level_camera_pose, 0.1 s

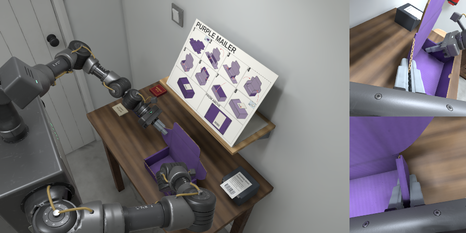R 63 1187 649, 46 83 31, 57 -1 -82, 9. L -42 1058 861, 72 47 -51, -53 -11 -84, 2. Base. Camera 1212, 0 74 67, 100 0 0
R516797412546583531557499418009 L489765465572547449447489416002 B500500500

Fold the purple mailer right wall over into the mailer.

R516798413549581533556500417000 L490765464575548455454489412000
